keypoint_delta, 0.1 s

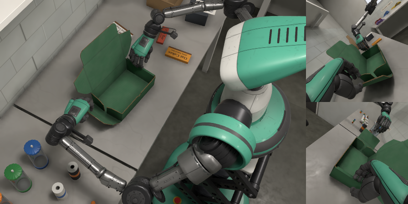R 35 1229 943, 0 100 -2, -59 -1 -81, 22, tips 15 27 124, 21 64 125, 4 65 125, -13 67 122, -27 69 109. L -176 1162 644, 12 91 39, -35 40 -85, 16, tips 15 -33 123, 21 -63 125, 4 -65 125, -12 -65 122, -28 -68 109. Base. Camera 1321, 5 85 52, 100 -6 0

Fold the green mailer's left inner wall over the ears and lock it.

R500510500505500508500501499t500500500i500505501m500503501r500500500l500500500 L498501504501502496502497506t500504501i500498500m500500500r500500500l500500500 B500500500
